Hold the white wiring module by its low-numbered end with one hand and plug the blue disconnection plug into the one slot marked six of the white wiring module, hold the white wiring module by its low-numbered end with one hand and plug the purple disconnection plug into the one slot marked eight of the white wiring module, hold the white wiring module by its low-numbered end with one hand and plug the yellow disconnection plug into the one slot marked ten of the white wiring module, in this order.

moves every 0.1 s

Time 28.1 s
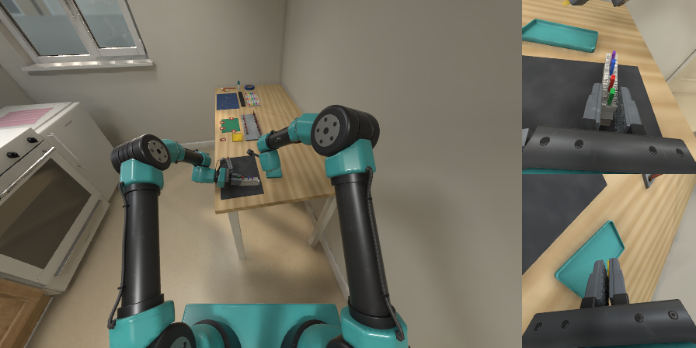C545 R511655430500564577523425562006 L476669408596526507507500400020

R489498477494470467500
R489499477494469468500
R489500477494468469500
R489500476494467469500
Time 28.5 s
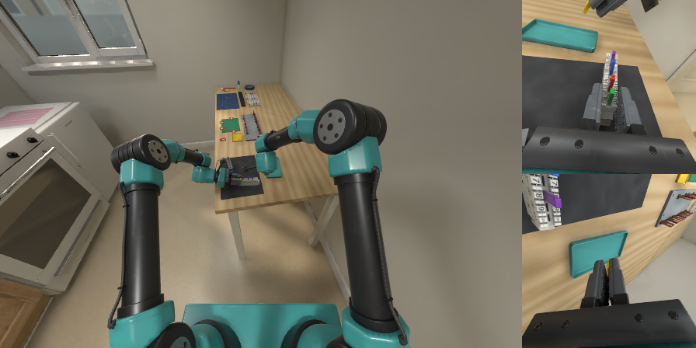C545 R506654418498571570450439561006 L476669408596526507507500400020

R488501477495467470500
R486504478495466471500
R485506480494465472500
R486509482494466473500
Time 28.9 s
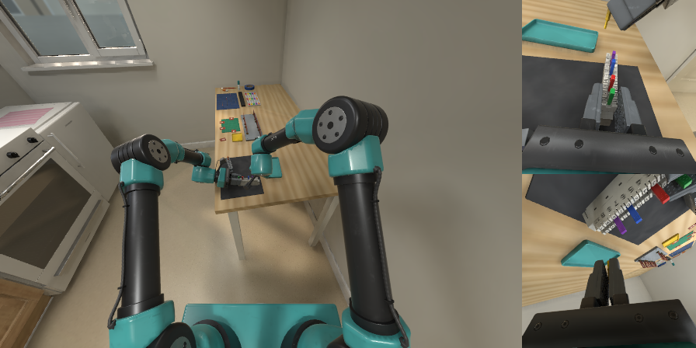C545 R500656409497578563407475526006 L476669408596526507507500400020

R487511486495468476500
R489510491497475482500
R492508494498483488500
R496505497499491494500
